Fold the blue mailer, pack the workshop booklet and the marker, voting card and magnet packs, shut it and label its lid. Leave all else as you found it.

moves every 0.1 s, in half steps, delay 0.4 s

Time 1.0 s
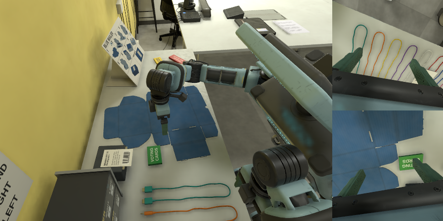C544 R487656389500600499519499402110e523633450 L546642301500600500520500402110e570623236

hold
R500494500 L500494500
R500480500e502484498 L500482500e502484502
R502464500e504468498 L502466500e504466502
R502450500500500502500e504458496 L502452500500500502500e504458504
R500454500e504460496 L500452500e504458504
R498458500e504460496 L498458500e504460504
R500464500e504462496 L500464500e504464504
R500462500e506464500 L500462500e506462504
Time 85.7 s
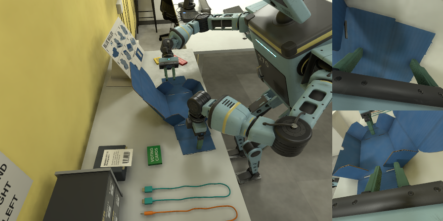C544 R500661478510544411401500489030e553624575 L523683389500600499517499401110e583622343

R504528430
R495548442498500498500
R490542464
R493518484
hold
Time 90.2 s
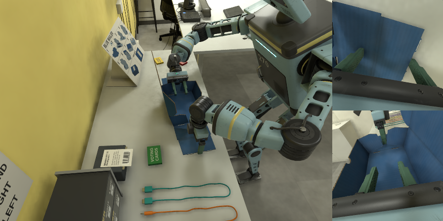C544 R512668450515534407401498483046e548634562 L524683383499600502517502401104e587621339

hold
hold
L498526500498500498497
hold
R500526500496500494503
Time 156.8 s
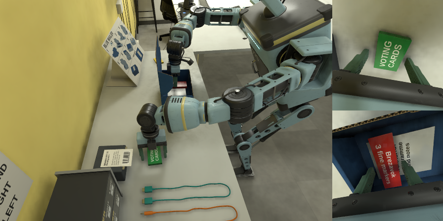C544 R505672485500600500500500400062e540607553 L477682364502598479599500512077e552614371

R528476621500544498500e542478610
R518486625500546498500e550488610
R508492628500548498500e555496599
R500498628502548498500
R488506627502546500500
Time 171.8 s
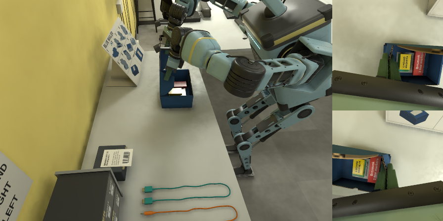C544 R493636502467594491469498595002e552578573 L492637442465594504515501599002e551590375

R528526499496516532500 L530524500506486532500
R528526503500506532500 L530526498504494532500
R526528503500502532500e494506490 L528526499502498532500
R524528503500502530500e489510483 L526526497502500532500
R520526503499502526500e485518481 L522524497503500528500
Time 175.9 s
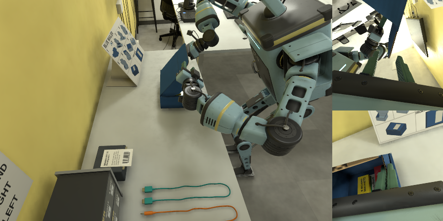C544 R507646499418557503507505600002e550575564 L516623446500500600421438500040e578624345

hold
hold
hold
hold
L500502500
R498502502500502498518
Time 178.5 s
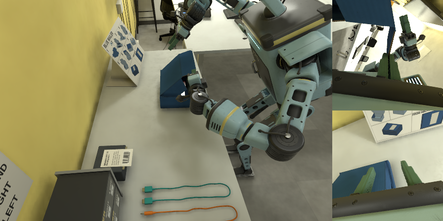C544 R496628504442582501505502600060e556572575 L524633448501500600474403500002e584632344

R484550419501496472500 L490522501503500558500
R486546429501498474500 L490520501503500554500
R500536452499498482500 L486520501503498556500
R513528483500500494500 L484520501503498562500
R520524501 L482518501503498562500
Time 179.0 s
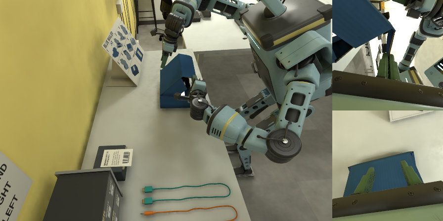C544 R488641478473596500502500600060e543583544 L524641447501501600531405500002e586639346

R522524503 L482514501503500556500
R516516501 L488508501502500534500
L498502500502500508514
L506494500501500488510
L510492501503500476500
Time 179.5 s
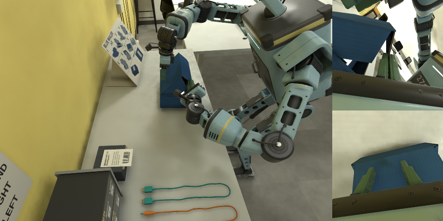C544 R489651468486599500500500600060e541591531 L520646447500501600575434500002e585647350

L510490501503500472500
L510490499500500470500
L511490487501500472500
L509492474501500472500e513476477
L506492466499500472500
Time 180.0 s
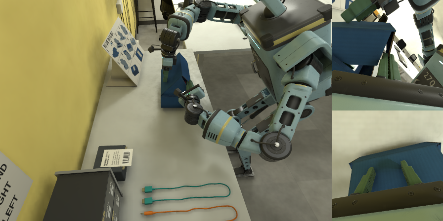C544 R491653468486599500500500600060e541592532 L520647448501501600578437500002e585648351

L506488466499500476500
L515466473488494503500
L525440485474488537500
L526424499465484558500
L519426513463484562500
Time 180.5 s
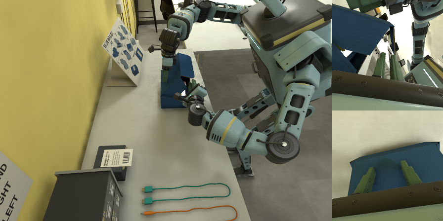C544 R491653468486599500500500600060e541592533 L522644443500500600558419500012e588642346

L511450529469486556500
L506480544474488545500e486460497
L505496550476488539500
L502502548478490537500
L502512544482492533500
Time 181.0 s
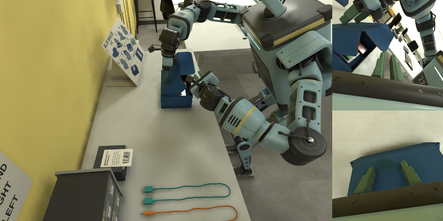C544 R491652468486599500500500600060e541592533 L527629440486521597579443524012e594627338

L502516540483492529500
L502516538483492529500
L502510530489494523500
L499504514495496512500
L498500502
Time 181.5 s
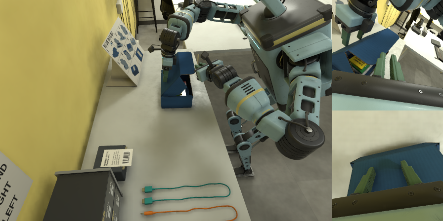C544 R491653468486599500500500600060e541592532 L528627453467533588590482541012e587620339

L500500498500500500500
hold
hold
R504502500 L488502499
R506506498 L482508499
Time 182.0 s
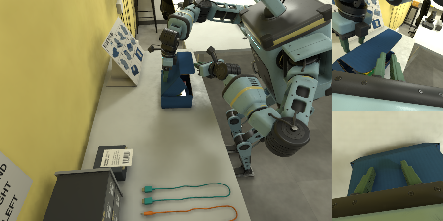C544 R491653468486599500500500600060e541592532 L529629459457534584589501545012e582622342

R506508498 L496520500
R510510497 L510532499
R510510499 L518530499
R506508500 L518526499
R506508500 L512534499
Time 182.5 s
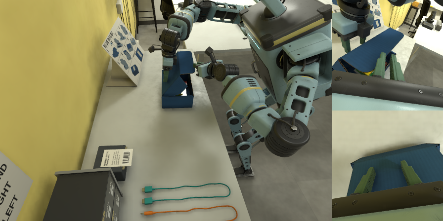C544 R491653468485599500500500600060e541591533 L527630459458534584589500545012e582622343

R506508500 L506544500
R506506500 L498544500
R504506500 L490542501500498500500
R504504500 L482538501
R504504500 L478534499
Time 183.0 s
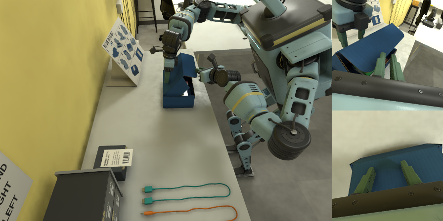C544 R493654468486599500500500600060e541592533 L531638458458534584589500545012e585626342

R504504500 L474530499
R504504500 L472524499
R506502500 L472518501
R506502500 L472514501500500500500e484494507
L476512501
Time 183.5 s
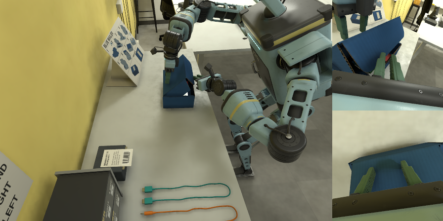C544 R494655468486599500500500600060e541592534 L528649458457534584589500545012e585631343

R504504500 L478508501
R506506500 L484508501
R506506500 L492510500
R508508500 L498512500
R508510500 L502512500
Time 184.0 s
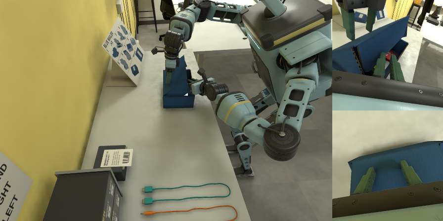C544 R495655468485599500500500600060e541592534 L521654458458534584589500545012e582631345

R510510499 L504512500
R512512499 L506510500
R514512499 L506508500
R514514499 L506508502
R510514499 L506504502
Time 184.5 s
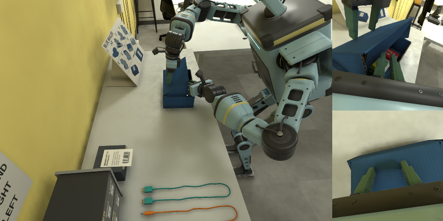C544 R496656468485599500500500600060e541592535 L520656458458534584589500545012e582632345

R508514500 L504500500
hold
hold
hold
R506516500 L502496504
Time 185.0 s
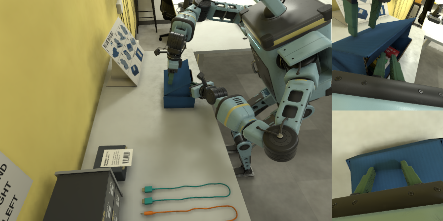C544 R498657468485599500500500600060e541592536 L522659458458535584589500545012e583634345

R506520500 L504496508
R506522500 L506498508
R506524500 L508498504
R506526500 L510498501
R506526500 L510498499
R504528500 L518498497
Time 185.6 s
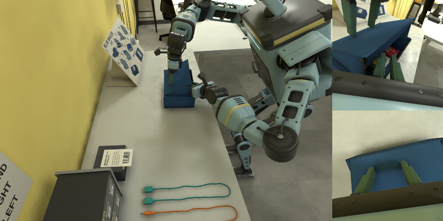C544 R498657468485599500501500600060e541592536 L523659459458535584589500545012e584635345

R504530500 L526498495
R504532500 L534500494
R504530500 L536504496
R500522500 L526528499
R500514500 L510546501
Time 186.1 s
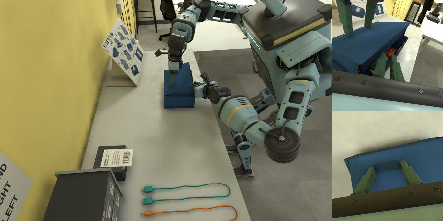C544 R499658468485599500501500600060e541592536 L527660459458535584589500545012e586636345

R500516500 L492542502e496510506
R500516500 L482524501
R500516500 L476508499
R500518500 L478504499
L480504499
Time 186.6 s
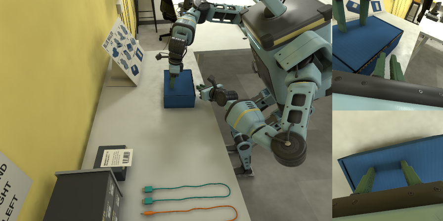C544 R499663468486599500500500600060e540595536 L534665459458535584589500545012e592640344

R500520500 L480504499
L492504500
R504518500 L506500498
R504500500 L519490489
R504482504500500498460 L521476475504498496524
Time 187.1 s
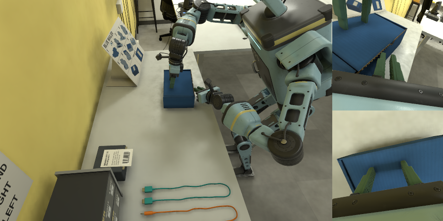C544 R499663468485599500501500600060e540595536 L531668459458534584590500544011e589639344

R500470532498500500460 L474454455517486485500
R497468562498500500460e507472562 L417440438533470474500
R494474576 L386438428538464468500
R496476574 L388446418538464468500e497456488
R497478562502500500460 L408460423535470474500e496454492
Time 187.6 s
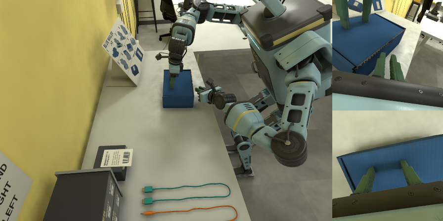C544 R499662468486599501500499600060e540594536 L533665456458534584589499545013e592637342

R499484550502500500470 L431476433527476479500e494452492
R498488542 L439484437523478481500e492452494
R496484546 L436484429523476481500e494452494
R497482558 L427484410529472475500e494456498
R497480560 L418484390535468470500
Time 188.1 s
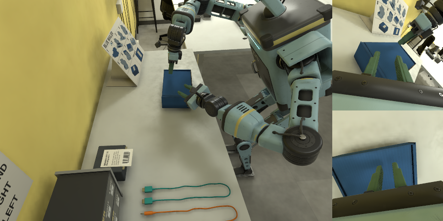C544 R499654486486599500500500600018e543588553 L508650437440520578568460562036e593626338

R500488538 L418490374538464468500
L421498364540462466500
L429506357542462466500
L437512355542462466500
L449520354540460466500
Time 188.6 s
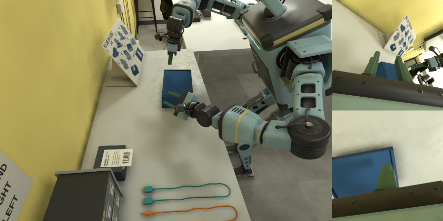C544 R498650500486599500500500600000e546586565 L490645414426515566541432561036e591614337

L457530352540460466500
R500500500 L466540351540460466500
L473540367539464470500
L486526421523478481500
L495508474
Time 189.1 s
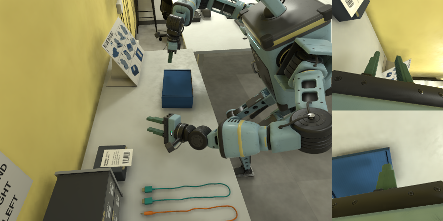C544 R498649501486599500500500600000e547586566 L472647376412518543498407536036e590607337

hold
hold
hold
hold
L500502502
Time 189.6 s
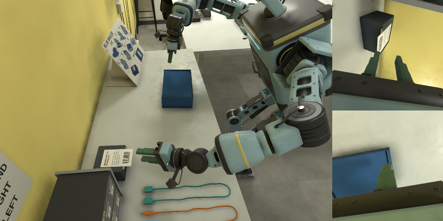C544 R498649501486599500500500600000e547586566 L467653349408528528474404508036e586603339

L500504502
hold
hold
L500504502500500502500
L498526506502500508500
L492550506505498514500
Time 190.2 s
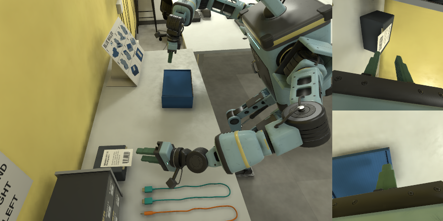C544 R498649501486599500500500600000e547586566 L467654349408528528474404508036e586603339

L476552507507496516500
L460538510507496516500
L460518510503498512500
L466506508500498504500
L472500503
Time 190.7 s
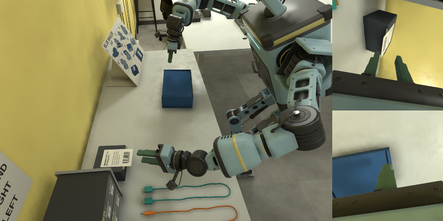C544 R498649501486599500500500600000e547586566 L466659350407522528479403507036e584609340

L474500505
L484502503
L494500500
hold
L500498500500500500464
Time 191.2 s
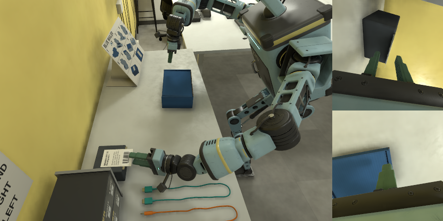C544 R498649501486599500500500600000e547586566 L457664353405514527486401504036e575616346

hold
hold
hold
hold
hold
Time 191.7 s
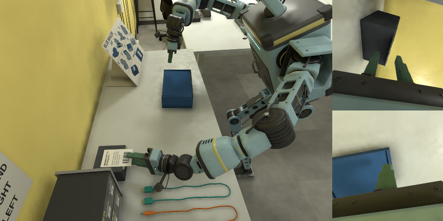C544 R498649501486599500500500600000e547586566 L455664353405514526486401504033e573617348

hold
hold
hold
hold
hold
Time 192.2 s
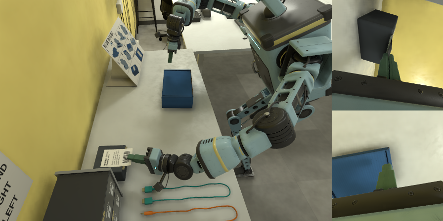C544 R498649501486599500500500600000e547586566 L455663353404513526488401503000e573617348

hold
L508504500
L518500499
L526496501
L526496499
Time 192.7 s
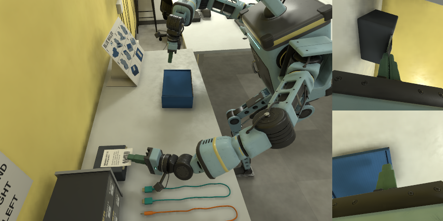C544 R498649501486599500500500600000e547586566 L455663353404513526488401503000e573617348

L520496501
L520490503
L529458511500502500500
L539428524
L526436541500502498500
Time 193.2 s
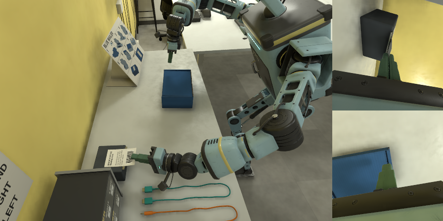C544 R498649501486599500500500600000e547586566 L459662353404514526486401504000e577615344

L507464556498502496500
L495480562498502496500
L495486560500502496500
L497488556500502494500
L497490554500502494500
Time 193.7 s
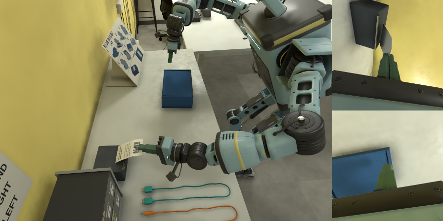C544 R498649501486599500500500600000e547586566 L466652357405515527485401503000e588611338

L497494552500502494500
L497496552498500492500
L498494570497500488500
Re500500500 L501492590497500486500e452430536
L505494604495500482500e450430545
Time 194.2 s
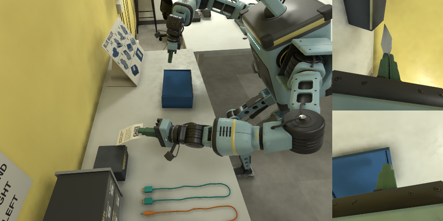C544 R498649501486599500500500600000e547586566 L465648373406520528481402504000e586609339

L511494608495500480500e450436551
L520494611495500480500e455442552
L525498607495500480500e459454552
L531496607495502482500e464468546
L537496606495502486500e468484540
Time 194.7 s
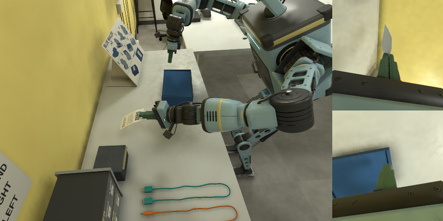C544 R498649501486599500500500600000e547586566 L464646394409530527471405507000e575594347

L545496604497500490500e470504532
L551498602500500492500e471522523
L557496595e471524525
L563498591502502502500e470516534
L570500587504502508500e468518540
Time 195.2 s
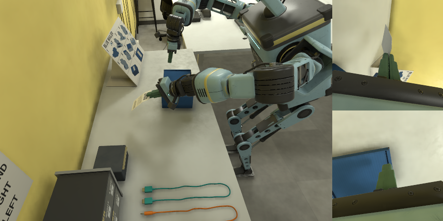C544 R498649501486599500500500600000e547586566 L471644423415545526456411511000e564584359

L576500584507500514500e464524546
L582506574507500520500e462538548
Re500500500 L586508568509500526500e461546554
L591512561511500529500e459562564
L593514557514500531500e460572578
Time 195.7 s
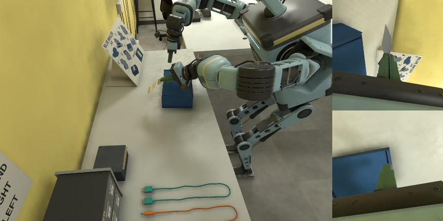C544 R498649501486599500500500600000e547586566 L487644450415546527455411511000e556588368

L566508539511500523500e473554561
L527504517
L504502502500500504500
hold
hold
